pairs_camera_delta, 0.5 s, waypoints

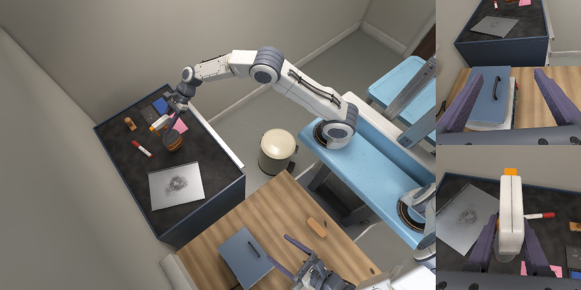R -217 -69 1053, -51 75 41, -64 -65 39, 32. L 204 344 861, -61 -29 74, 71 -62 34, 80. Camera 1213, -9 -44 -89

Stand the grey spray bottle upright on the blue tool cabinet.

R: position x=-98 y=-44 z=+54 rotation rx=+2.0 ry=+9.1 rz=+19.1 grip=-32 | L: position x=+0 y=+0 z=+0
